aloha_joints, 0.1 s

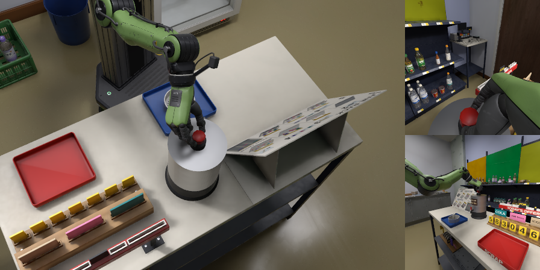R joints 32 31 82 -77 82, 649 -458 1112, 52 10 -85, 20 -98 0, 14, tips 16 26 124, 15 67 126, 7 44 71, -10 40 63. Torso joints 863. Base. Camera 919 -890 2058, -24 41 -88, 76 64 9
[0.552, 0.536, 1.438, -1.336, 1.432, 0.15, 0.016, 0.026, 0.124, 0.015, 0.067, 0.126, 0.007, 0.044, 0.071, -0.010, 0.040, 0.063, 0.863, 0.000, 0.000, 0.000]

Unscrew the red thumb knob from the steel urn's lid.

[0.692, 0.504, 1.300, -1.442, 1.060, 0.00, 0.017, 0.042, 0.120, 0.018, 0.050, 0.121, 0.007, 0.044, 0.068, -0.010, 0.040, 0.061, 0.863, 0.000, 0.000, 0.000]
